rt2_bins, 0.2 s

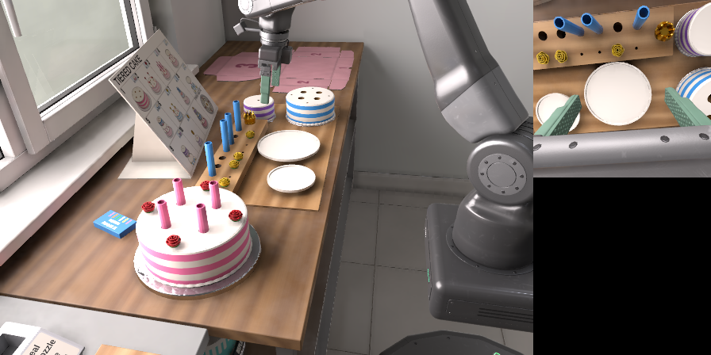R 561 -348 170, 12 1 -99, 1 -100 -1, 110. Base. Camera 282 734 612, 23 -81 -53, -97 -24 -6

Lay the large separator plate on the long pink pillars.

0 127 90 123 128 135 128 0 128 128 128
